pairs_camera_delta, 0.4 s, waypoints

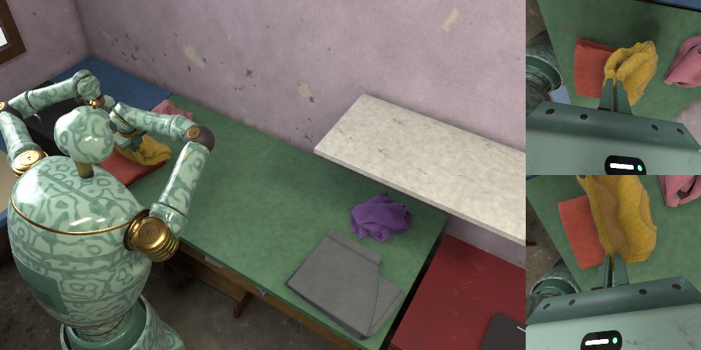R -455 -99 1695, -8 42 91, 68 -64 35, 6. L -558 -164 1756, 21 71 68, 64 -62 45, 4. Base. Camera 1296, 0 -69 -72

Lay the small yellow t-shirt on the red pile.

R: position x=-25 y=+52 z=+13 rotation rx=+2.2 ry=+2.2 rz=-0.8 grip=+1 | L: position x=-24 y=+52 z=+13 rotation rx=+1.3 ry=+0.7 rz=-1.1 grip=-4 | base forward=+0 left=+0 turn_left=+0.0
